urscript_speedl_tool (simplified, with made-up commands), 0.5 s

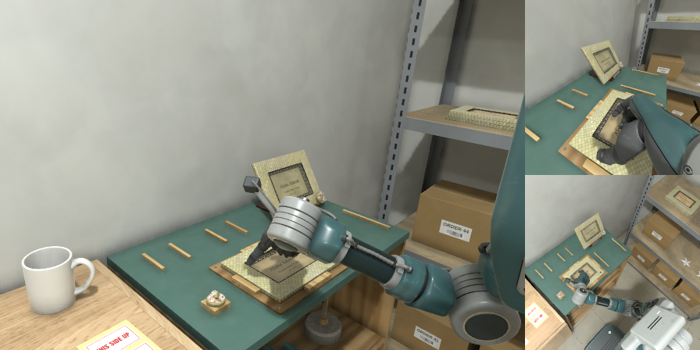R 27 429 738, -45 81 37, 56 -6 82, 45, tips 15 4 125, 15 85 125, 6 43 74, -10 40 67, -21 39 60. Base. Camera 1273, 2 34 94, 100 -5 0

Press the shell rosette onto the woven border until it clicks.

speedl(in_tool([0.007, -0.201, -0.008, 0.30, 0.07, -0.26]), a=5)
rq_move(183)
set_thumb([0.000, 0.024, 0.001])
set_index([0.001, -0.027, 0.000])
set_middle([0.000, 0.000, -0.003])
set_ring([0.000, 0.000, -0.002])
set_little([-0.002, 0.001, -0.005])
set_base([0.000, 0.000, 0.000])
